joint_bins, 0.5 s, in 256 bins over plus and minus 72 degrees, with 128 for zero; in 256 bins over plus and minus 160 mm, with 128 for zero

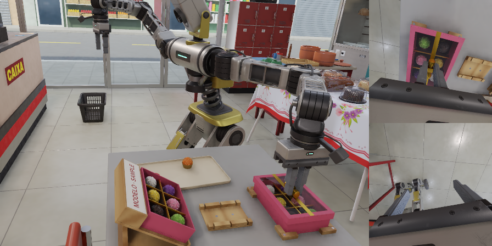R joints -8 121 26 107 -56 95 -152, 352 -354 241, 0 0 -100, 0 -100 0, 110. L joints 87 105 -85 67 -90 92 35, 210 706 66, 1 0 -100, 95 -30 1, 15. Torso joints 324. Camera 748 1056 455, -49 -78 -38, -86 51 6

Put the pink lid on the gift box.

128 128 128 128 128 128 128 255 127 128 124 128 130 123 128 1 128
